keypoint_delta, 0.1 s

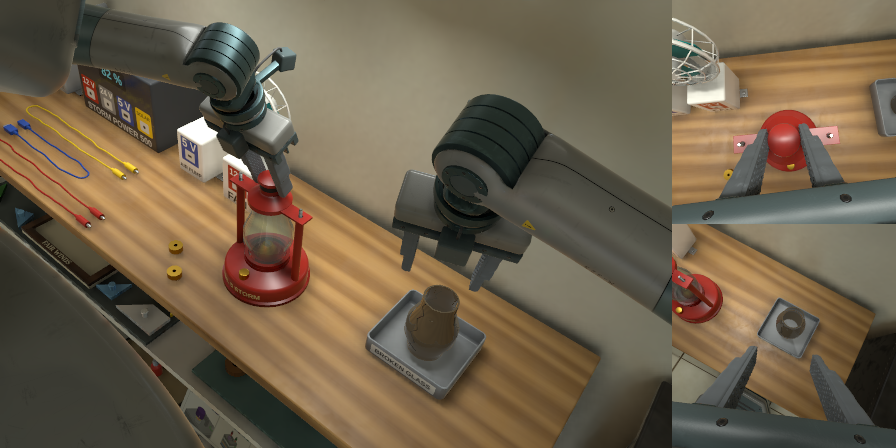R 182 502 490, 12 92 37, 95 0 -30, 72. L -39 581 731, 23 92 32, 81 0 -58, 41. Camera 793, 7 67 74, 99 -11 0

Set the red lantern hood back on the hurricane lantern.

R500500500 L500500500512500491487500508
